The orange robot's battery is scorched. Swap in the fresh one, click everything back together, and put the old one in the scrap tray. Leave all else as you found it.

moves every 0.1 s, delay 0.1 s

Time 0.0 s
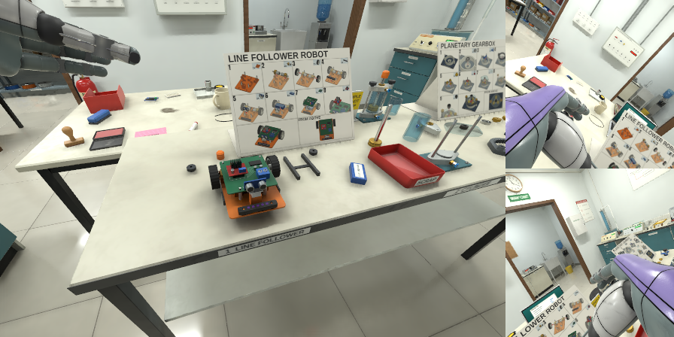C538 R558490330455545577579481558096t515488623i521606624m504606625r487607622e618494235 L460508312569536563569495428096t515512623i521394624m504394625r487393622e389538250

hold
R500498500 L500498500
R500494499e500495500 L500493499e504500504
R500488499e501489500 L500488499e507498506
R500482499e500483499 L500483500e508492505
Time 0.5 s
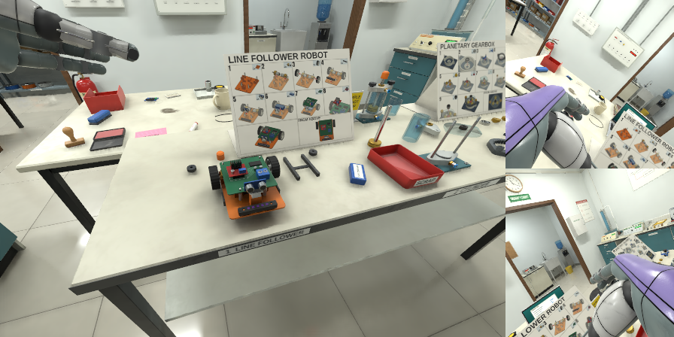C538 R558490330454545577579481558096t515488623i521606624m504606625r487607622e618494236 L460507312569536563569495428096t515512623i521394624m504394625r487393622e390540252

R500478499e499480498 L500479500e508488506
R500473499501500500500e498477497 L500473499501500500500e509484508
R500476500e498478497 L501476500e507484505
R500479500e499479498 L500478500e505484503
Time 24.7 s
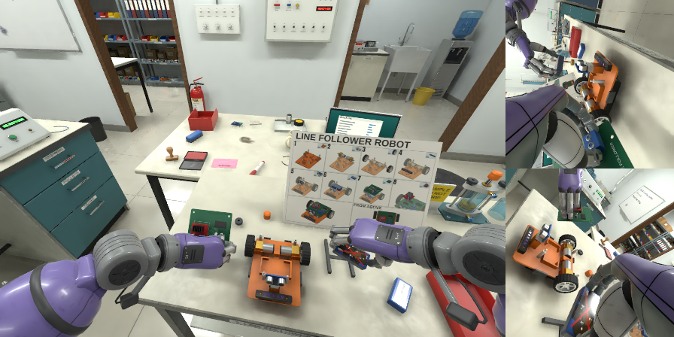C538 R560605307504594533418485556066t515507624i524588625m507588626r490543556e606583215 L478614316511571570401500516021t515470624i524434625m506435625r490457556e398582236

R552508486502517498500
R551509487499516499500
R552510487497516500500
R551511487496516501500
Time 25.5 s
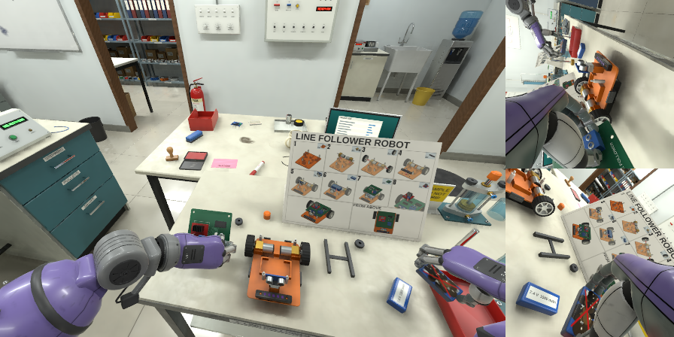C538 R605613295518596523454488588066t516507625i524588625m507588626r490543556e599580193 L478614316511571570401500516021t515470624i524434625m506435625r490457556e398582236

R543513490496514503500
R532511493497510502500
R521508496498507502500
R510503498
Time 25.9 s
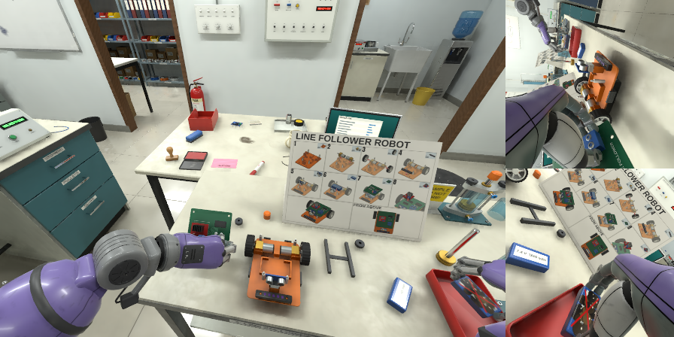C538 R623619291516598514472491596066t516507625i524588625m507588626r490543556e599580193 L478614316511571570401500515021t515470624i524434625m506435625r490457556e398582236

hold
R500500500
hold
R500501500
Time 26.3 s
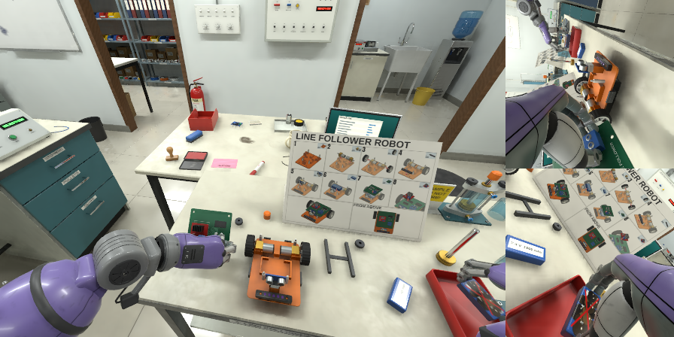C538 R625620290516598513475491596066t516507625i524588625m507588626r490543556e599580193 L478614316511571570401500515021t515470624i524434625m506435625r490457556e398582236

R500504499497500504500
R501510499493501508500
R501516499491501510500
R500519499492500510500
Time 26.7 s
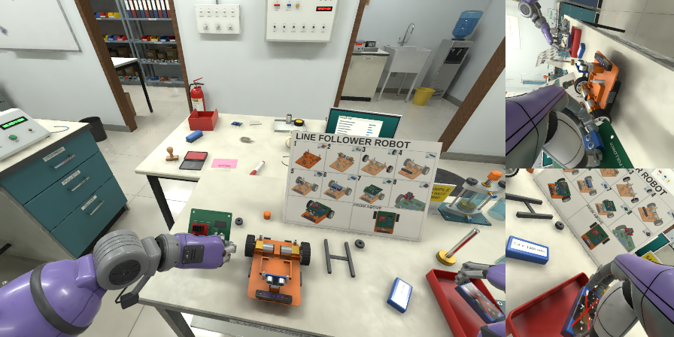C538 R626623290508599506476496597066t515507625i524588625m507588626r490543556e601579196 L478614316511571570401500515021t515470624i524434625m506435625r490457556e398582236

R500518500495500507500
R500515500
R500509499
R500505499t501519499i499490500m499490499
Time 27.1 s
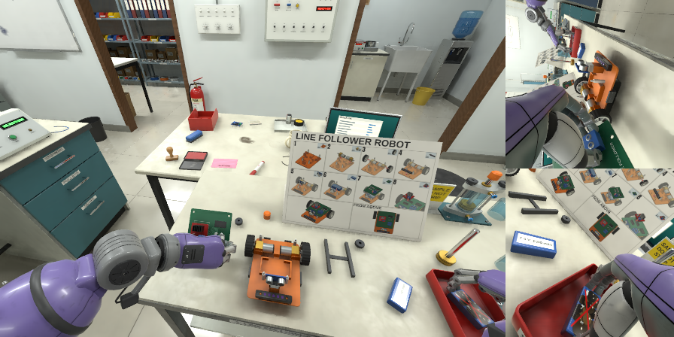C538 R625631289500600500476500597066t515507625i524588625m507588626r490543556e604580200 L478614316511571570401500515021t515470624i524434625m506435625r490457556e398582236

Rt500506500i500497500m500497500
Rt500499500i500501500m500501500
Rt500499500i500502500
Rt500499500i500502500m500502500 Lt500480494i498511497
Rt500498500i500502500m500502500
Rt500494500i500505500m500506500r500499501
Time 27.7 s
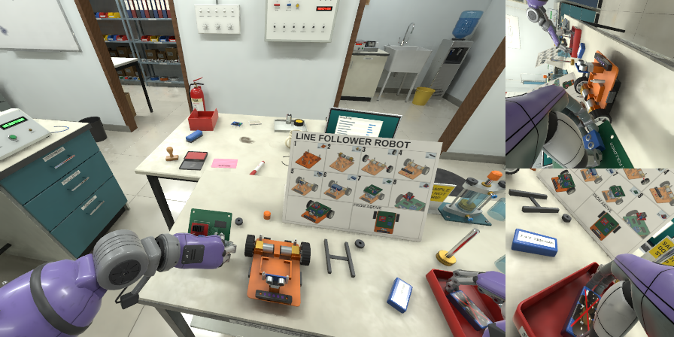C538 R625632289500600500476500597071t515504624i524590625m507590625r490543556e603580200 L478614316511571570401500515021t515470624i524435625m506435625r490457556e398582236

Rt500494500r500498505
Rm500503500r500499505
Rr500499506
Rm499500500r500499505
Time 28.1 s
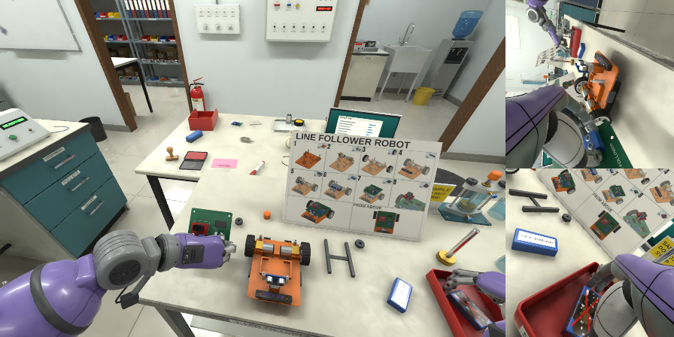C538 R625632289500600500476500597082t515498624i524595625m507596626r490541560e603580200 L478614316511571570401500515021t514471624i523435625m506435625r490457556e398582236

Rr500499504
hold
hold
R500494500
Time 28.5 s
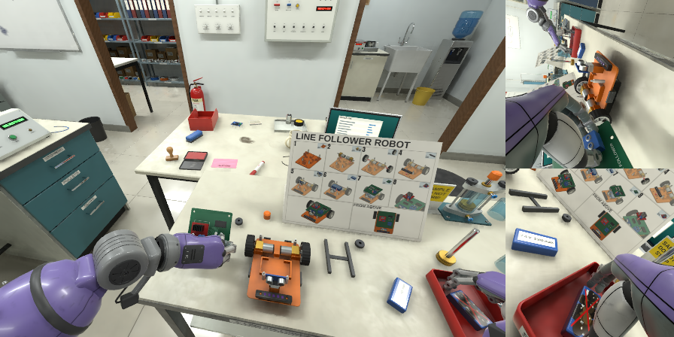C538 R625632289500600500476500597082t515498624i524595625m506596626r490540565e603580200 L478614316511571570401500515021t514471624i523435625m506435625r490457556e398582236

R499487501500499500500
R499480505500496500500
R498477510501491499500
R496478517502483497500
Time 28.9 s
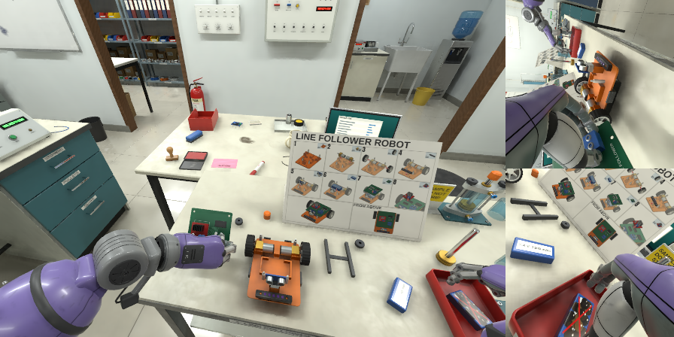C538 R625625291501600501472500596082t515498624i524595625m506596626r490540566e605578200 L478614316511571570401500515021t514471624i523435625m506435625r490457556e398582236

R493482523503477496500
R489486526503472496500
R486491524502471495500
R482495520501470495500
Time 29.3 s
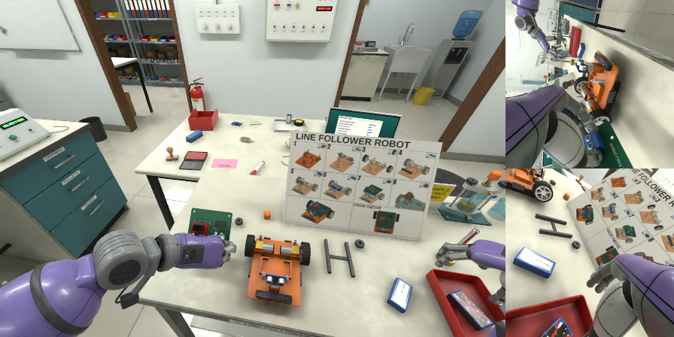C538 R621618301506600506440499580082t515498624i524595625m506596626r490540566e612574210 L478614316511571570401500515021t514471624i523435625m506435625r490457556e398582236

R479497516501470496500
R479500510500471497500
R478502506499470498500
R478503502498470499500
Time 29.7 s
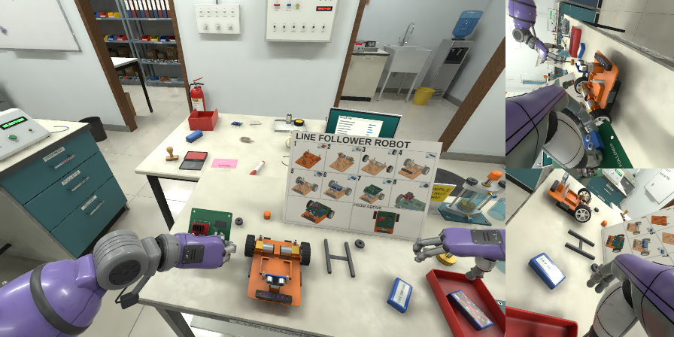C538 R612617307508599509411503545082t515498624i524595625m506596626r490540566e617569222 L478614316511571570401500515021t514471624i523435625m506435625r490457556e398582236

R478503498497470499500
R479504495496471499500
R480504494495470500500
R482503493496470501500
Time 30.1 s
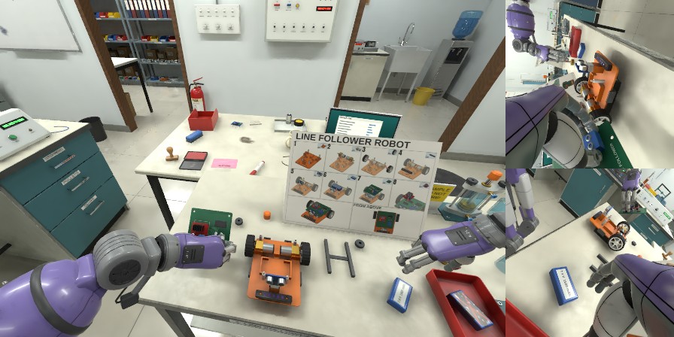C538 R603619306506600508400506501082t515498624i524595625m506596626r490540566e620564232 L478614316511571570401500515021t514471624i523435625m506435625r490457556e398582236

R483503491496470501500
R485504489496470501500
R486503489496471501500
R487502490497472501500
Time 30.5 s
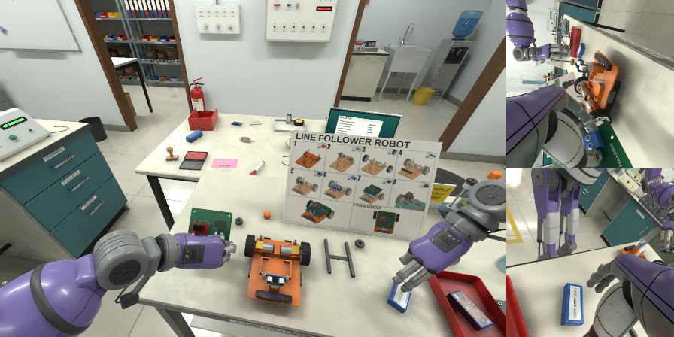C538 R596620301502600504410503456082t515498624i524595625m506596626r490540566e620561242 L478614316511571570401500515021t514471624i523435625m506435625r490457556e398582236

R488502490497474501500
R491502492498480501500e497500511
R494501495499487501500e500494508
R498500497499494500500e501494505
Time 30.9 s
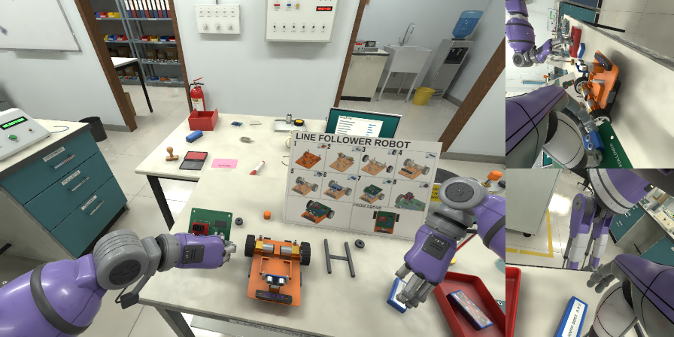C538 R591621298500600501430500428082t515498624i524595625m506596626r490540566e619562248 L478614316511571570401500515021t514471624i523435625m506435625r490457556e398582236

hold
R500500500
hold
R500501500 Lt502479493
R500505500
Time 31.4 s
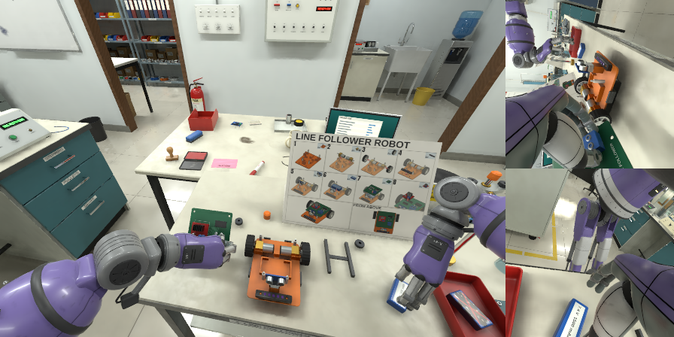C538 R591621297500600500433500426082t515498624i524595625m506596626r490540566e619560249 L478614316511571570401500515021t514471624i523435625m506435625r490457556e398582236

R500511501
R500516501
R500519501
R500518501
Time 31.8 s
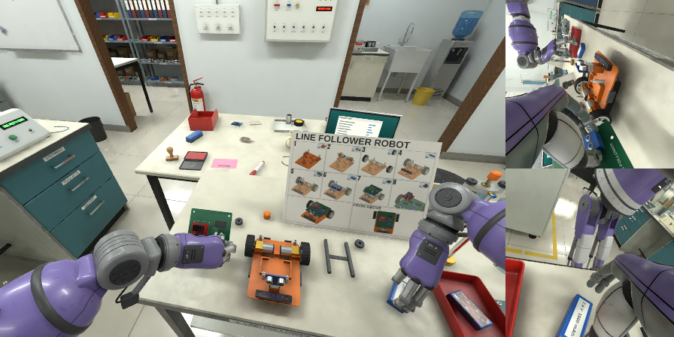C538 R591627297500600499432500426082t515498624i524595625m506596626r490540566e618563249 L478614316511571570401500515021t514471624i523435625m506435625r490457556e398582236

R500515500
R500509500
R500505500t500503500i500497500m500498500
R500502500t500508500i500492500m500492500
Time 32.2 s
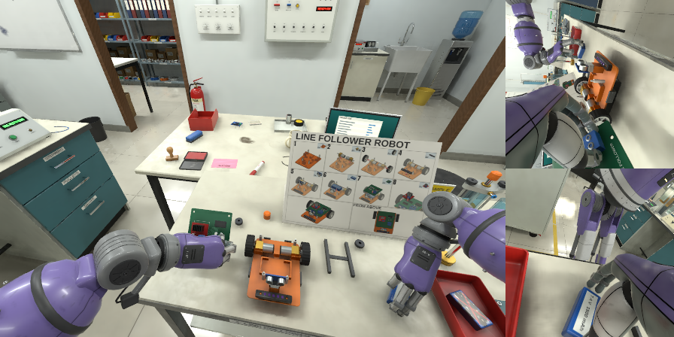C538 R591632298500600500432500426082t515498624i524595625m506596626r490540566e616567250 L478614316511571570401500515021t514471624i523435625m506435625r490457556e398582236

Rt500512500i500488500m500488500
Rt499508500i500496500m500493500
Rt500506500i499498500m500499499
Rt500516500i499494500m500496499r500500497
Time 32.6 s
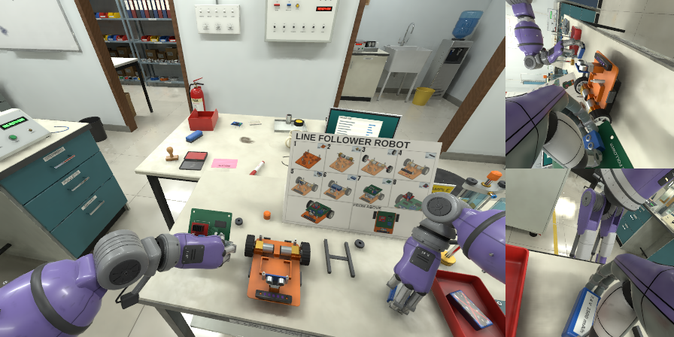C538 R591633298500600500432500426069t515504624i524588625m506588626r490540566e616567250 L478614316511571570401500515021t514471624i523435625m506435625r490457556e398582236

Rt501524499i499489500m500490499
R500500500r500500497
Rt502524498i499486500m500487499r500500497
R500499500m500487498
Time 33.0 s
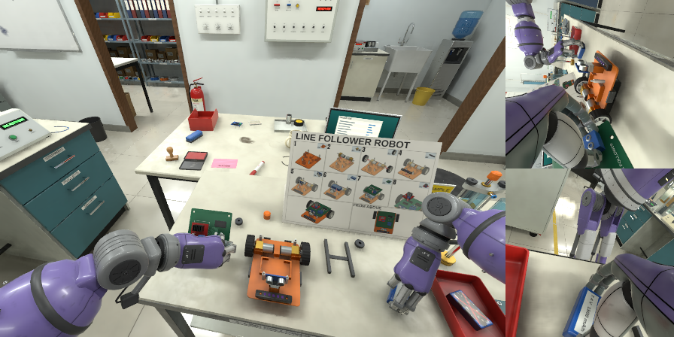C538 R591633298500600500432500426067t515507625i524588625m506589625r490540562e616567250 L478614316511571570401500515021t514471624i523435625m506435625r490457556e398582236

R500498500r500500497
R500492500m500488498r500500497
R499485500
R495476500503501500500r500501498
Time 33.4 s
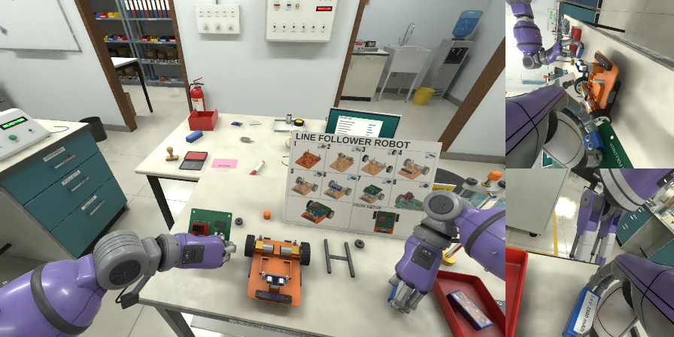C538 R591630298500600500432500426066t515506625i524588626m506588625r490541559e616566250 L478614316511571570401500515021t514471624i523435625m506435625r490457556e398582236

R489469501506504499500
R478468502512508498500
R466473502518511498500r500501499e514473480
R457479502522513500500e506497473
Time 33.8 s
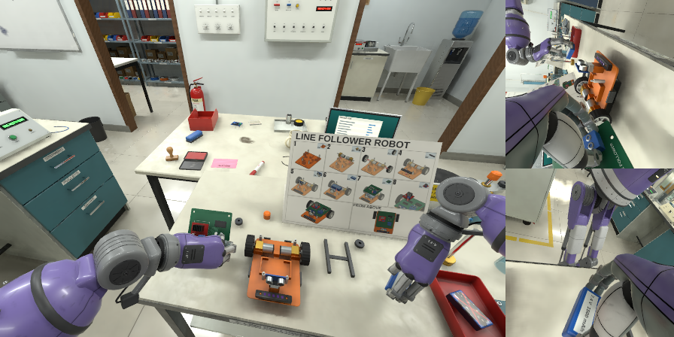C538 R584618299504599513427512433066t516506625i524588626m506588625r490542557e621557246 L478614316511571570401500515021t514471624i523435625m506435625r490457556e398582236

R452482503525515504500e498519467
R452485505524515509500
R454488505521514513500
R451490507514514516500
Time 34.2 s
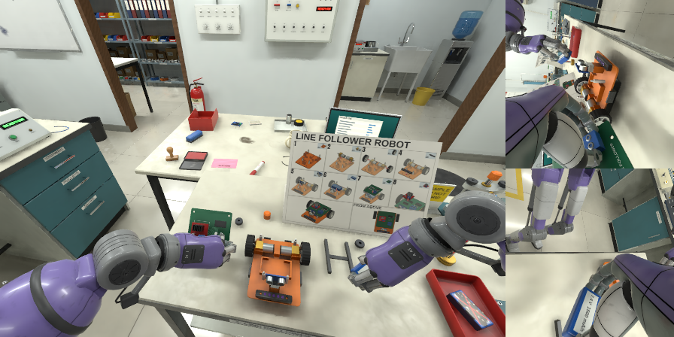C538 R564610302503589545413525457066t516506625i524588626m506588625r490542556e621561234 L478614316511571570401500516021t514471624i523435625m506435625r490457556e398582236

R450492508506514519500
R449494510497515519500e483529513
R448497511488516517500e478531527
R447500512482518513500e471533538
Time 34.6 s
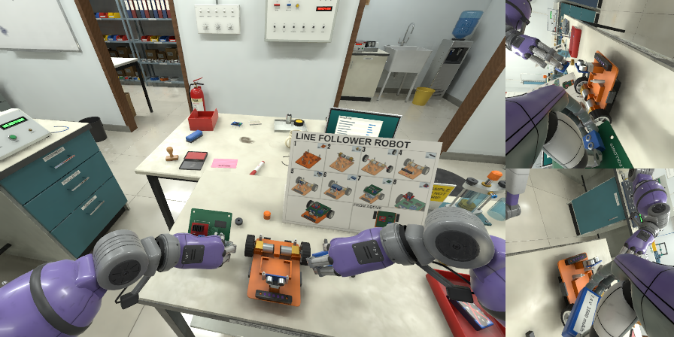C538 R541607305492587549402503479066t516506625i524588626m506588625r490542556e615573232 L478614316511571570401500515021t514471624i523435625m506435625r490457556e398582236

R449504512480519508500e464534540
R453510510480518504500e460533537
R459514509483516501500e460528530
R473517506489511500500
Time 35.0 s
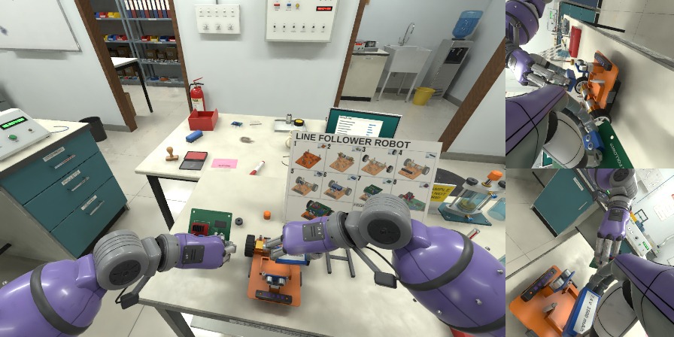C538 R521610308493597524401491507066t516506625i524588626m506588625r490542556e601587248 L478614316511571570401500515021t514471624i523435625m506435625r490457556e398582236

R484519503494506500500
R494516501
R499510500
R500505500
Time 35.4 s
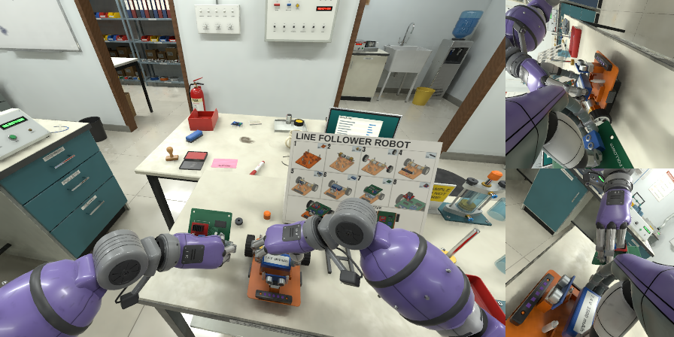C538 R515618310495599516402493516066t516506625i524588626m506588625r490542556e592593252 L478614316511571570401500515021t514471624i523435625m506435625r490457556e398582236

hold
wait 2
R500500500
R500502500
R500504499499501499500
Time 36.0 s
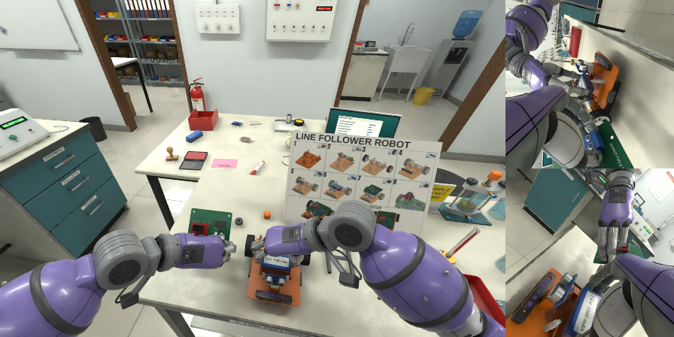C538 R515618310495598517402493516066t516506625i524588626m506588625r490542556e592593252 L478614316511571570401500515021t514471624i523435625m506435625r490457556e398582236

R500505499
R500504499499500500500
R501503498
R502501497499500499500
